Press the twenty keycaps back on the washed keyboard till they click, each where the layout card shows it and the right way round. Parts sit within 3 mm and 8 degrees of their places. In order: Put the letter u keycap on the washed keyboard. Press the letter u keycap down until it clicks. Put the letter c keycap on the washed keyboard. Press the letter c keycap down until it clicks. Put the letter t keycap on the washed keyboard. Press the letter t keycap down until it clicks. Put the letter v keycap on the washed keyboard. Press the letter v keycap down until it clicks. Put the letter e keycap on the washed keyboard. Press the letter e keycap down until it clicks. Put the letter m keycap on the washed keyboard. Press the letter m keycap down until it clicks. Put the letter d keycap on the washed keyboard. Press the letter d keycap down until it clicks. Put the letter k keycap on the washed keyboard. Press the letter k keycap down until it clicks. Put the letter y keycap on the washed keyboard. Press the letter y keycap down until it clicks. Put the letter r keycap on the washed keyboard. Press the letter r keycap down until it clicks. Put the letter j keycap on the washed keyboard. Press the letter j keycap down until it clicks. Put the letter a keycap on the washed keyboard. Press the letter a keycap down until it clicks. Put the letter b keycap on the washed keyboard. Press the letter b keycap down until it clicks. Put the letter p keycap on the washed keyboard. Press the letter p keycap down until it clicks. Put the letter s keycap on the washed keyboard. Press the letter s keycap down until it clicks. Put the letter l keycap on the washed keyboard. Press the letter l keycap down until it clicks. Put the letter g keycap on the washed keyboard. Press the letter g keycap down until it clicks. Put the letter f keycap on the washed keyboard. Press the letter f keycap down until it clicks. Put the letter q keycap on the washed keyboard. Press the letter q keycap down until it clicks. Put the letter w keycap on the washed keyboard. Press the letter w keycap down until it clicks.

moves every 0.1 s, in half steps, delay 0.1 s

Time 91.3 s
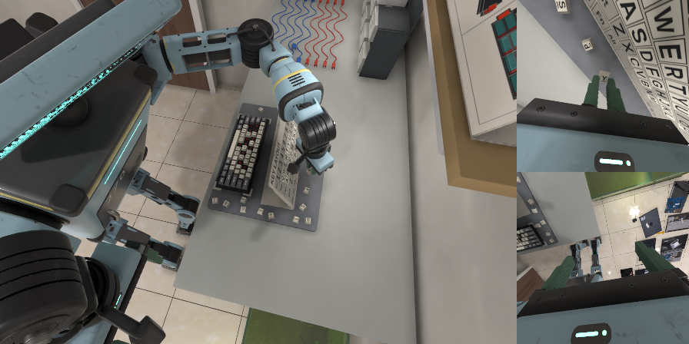C562 R451613254501600500476501403110e383558216 L537678348512599509438500578015e495615412

L457414518500426503500
L449424524500426503500
L442428528499426501500
L432438533499426501500e483464539
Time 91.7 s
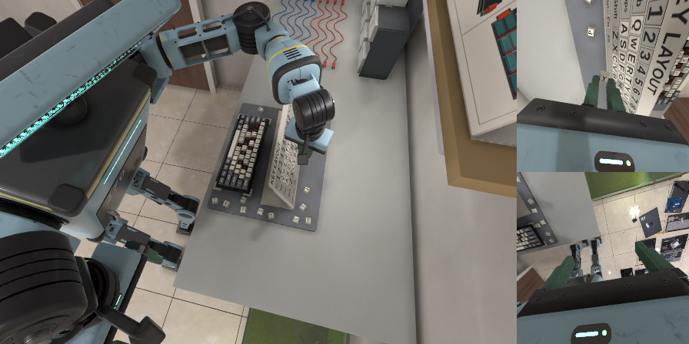C562 R451613254501600500476501403110e383558216 L527660352505599513406500534015e493607416

L424450539500428503500
L417468544501428501500
L412488547500428503500
L412510547499426501500e471500565
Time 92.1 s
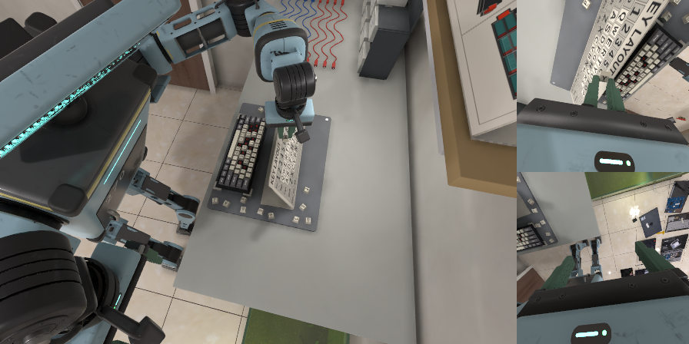C562 R451613254501600500476501403110e383558216 L510651360498599514402501481015e488603428

L417530544499426501500e472510561
L428550537500426503500e474520555
L439566531500426503500e477526549
L453578522499428501500e479534541
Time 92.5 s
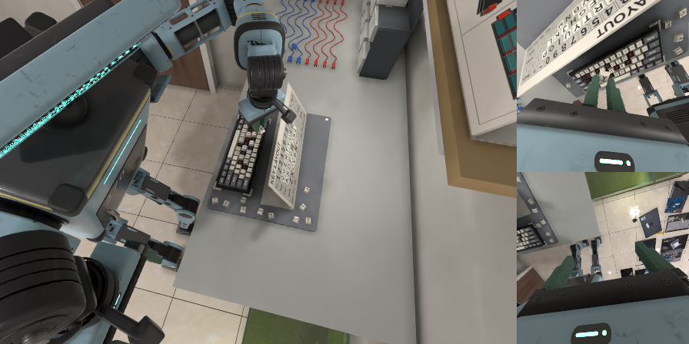C562 R451613254501600500476501403110e383558216 L493658369491599511426501433015e483606440

L467580516499432501500e485536532
L478572510499444501500e490534520
L487558505499456501500e492524515
L496540502499470499500e495516509
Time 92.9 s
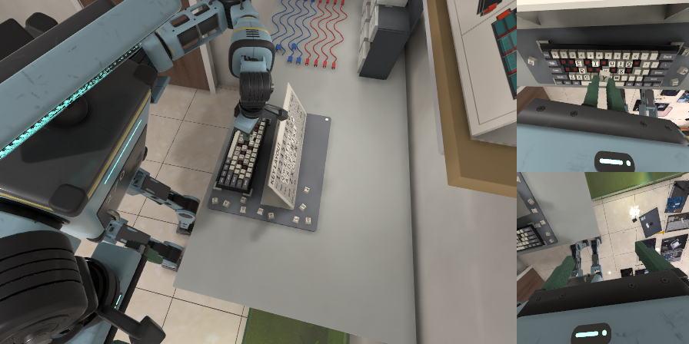C562 R451613254501600500476501403110e383558216 L487674372486599505464500407015e480613445

L499530501500480500500
L499518499500488500500
L500510500
L500506500500498500500
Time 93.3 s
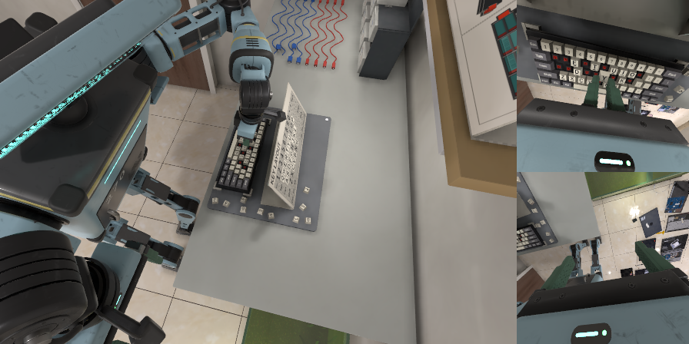C562 R451613254501600500476501403110e383558216 L486679372486599503477500403015e480615445

hold
hold
L500506500
L500514500
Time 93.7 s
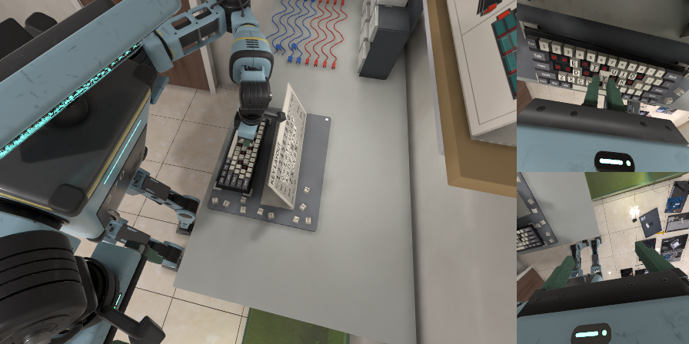C562 R451613254501600500476501403110e383558216 L486680372486599503478500403015e480615445

L500518500500500497500
L500518500
L500514500
L500510500
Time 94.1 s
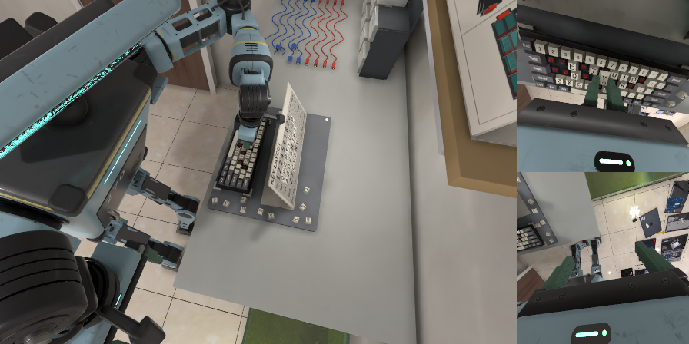C562 R451613254501600500476501403110e383558216 L486684372487599503478500403015e480617445

L500506500
L500504500500500500510
L500502500500500500506
hold
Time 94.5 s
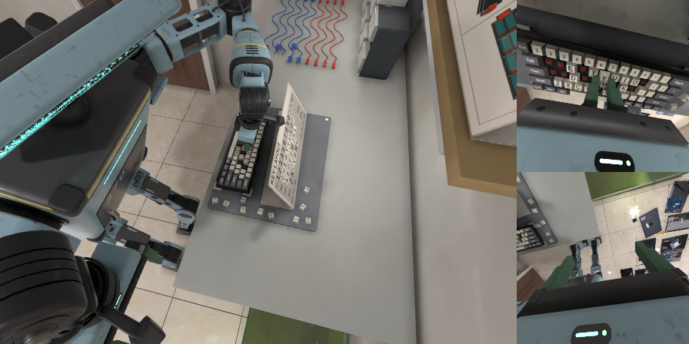C562 R451613254501600500476501403110e383558216 L486685372487599503478500403021e480617445

hold
L500498500
L500492500
L500488500
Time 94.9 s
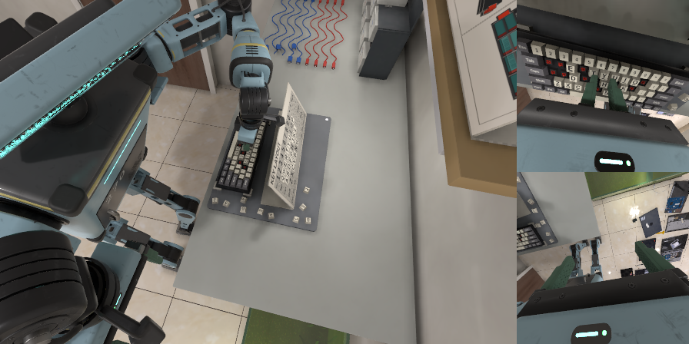C562 R451613254501600500476501403110e383558216 L486684372487599503478500403021e480617445

L500492500
hold
hold
L500500500500500500479
hold
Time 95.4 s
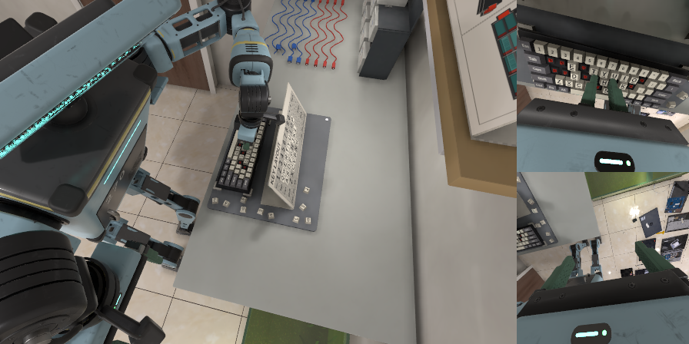C562 R451613254501600500476501403110e383558216 L486683372487599503478500403021e480617445

hold
hold
L500504500
L501510501
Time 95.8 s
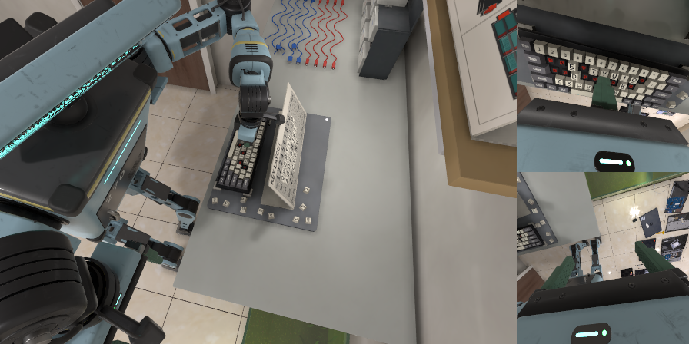C562 R451613254501600500476501403110e383558216 L486683372487599503478500403000e480617445

L500514500
L500516500
L501516499
L500518500
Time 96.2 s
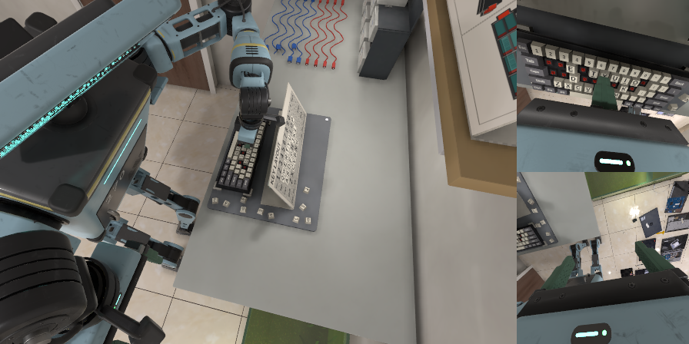C562 R451613254501600500476501403110e383558216 L486685372487599503478500403000e480618445

L500518500
hold
hold
hold
L500504500
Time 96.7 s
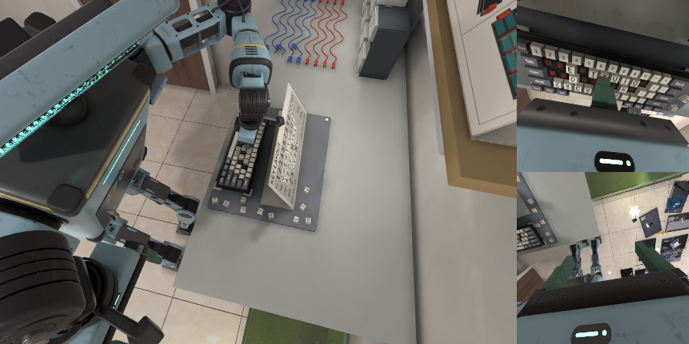C562 R451613254501600500476501403110e383558216 L486685372488599503478500403000e480618445

L500490503499498499500
L505478513498488496500
L507472528498474493526e472484534
L513480557498458490500e450488552
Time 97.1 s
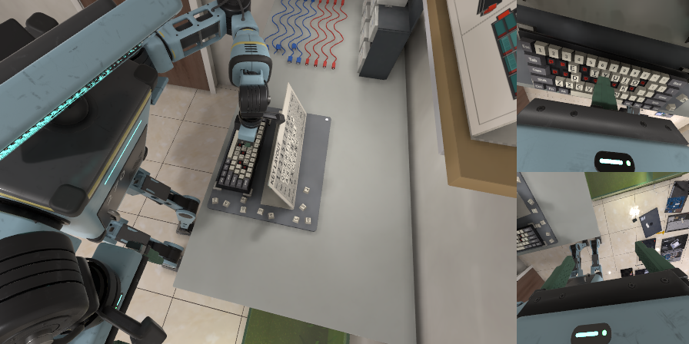C562 R451613254501600500476501403110e383558216 L487683374490599502484500401000e477616449

L519488580501446487500
L523492591502442486500
L524498592502440486500
L524500595504440484500
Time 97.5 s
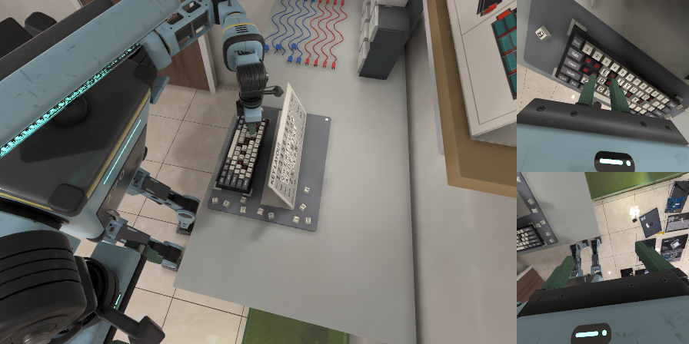C562 R451613254501600500476501403110e383558216 L491680391499600500523500403026e461617463

L523502594506440487500
L521506587508444488500
L519510577507450490500
L516514560507460493500
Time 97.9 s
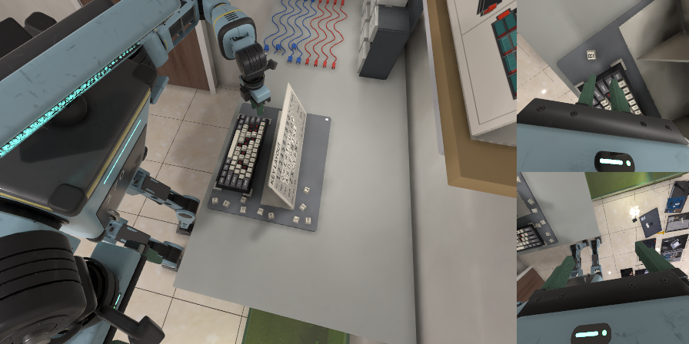C562 R451613254501600500476501403110e383558216 L496681410507600506562500421026e448620471

L510516539505472494500
L505514521503484497500
L503510508501492499500
hold
